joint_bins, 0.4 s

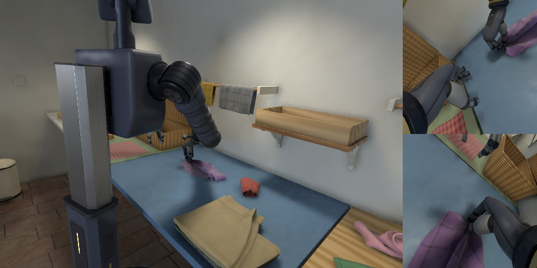R joints 44 0 -55 53 55 -58 -40, 552 72 31, -4 -8 -100, 27 96 -9, 0, tips 11 38 125, 17 51 125, 4 51 126, -13 47 122, -27 49 110. L joints 48 69 -82 109 33 -28 43, 494 276 108, 10 -4 -99, -90 41 -11, 49, tips 15 -15 124, 21 -79 125, 4 -79 125, -12 -80 121, -28 -82 109. Torso joints 817. Base. Camera -486 -649 556, 82 50 -27, 53 -84 5

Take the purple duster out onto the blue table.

138 119 113 108 137 137 130 0 128 128 128 128 128 128 128 128 128 128 128 128 128 128 128 128 130 126 126 131 131 125 132 128 128 128 128 128 128 128 128 128 128 128 128 128 128 128 128 128 128 128
